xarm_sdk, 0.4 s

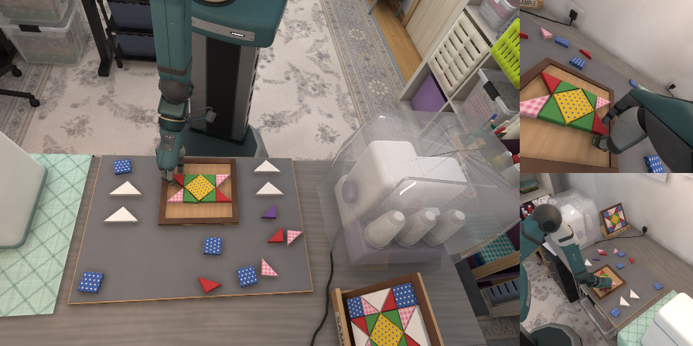R 520 56 39, 1 10 -100, 100 -5 0, 14, tips 15 26 125, 16 68 126, 6 43 71. Base. Camera 937 280 782, -56 -1 -83, -23 96 14
arm.set_servo_cartesian([519.7, 56.1, 38.7, 180.0, -5.6, 87.0])
arm.set_gripper_position(126)
arm.move_thumb(15.2, 26.2, 124.7)
arm.move_index(15.7, 67.9, 125.6)
arm.move_middle(6.4, 43.1, 71.2)
base.move(0.0, 0.0, 0.0)

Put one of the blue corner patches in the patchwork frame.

arm.set_servo_cartesian([519.7, 56.2, 47.7, 180.0, -5.7, 87.0])
arm.set_gripper_position(238)
arm.move_thumb(15.2, 15.0, 124.7)
arm.move_index(15.1, 79.0, 125.6)
arm.move_middle(6.4, 43.5, 73.6)
base.move(0.2, 0.0, 0.0)
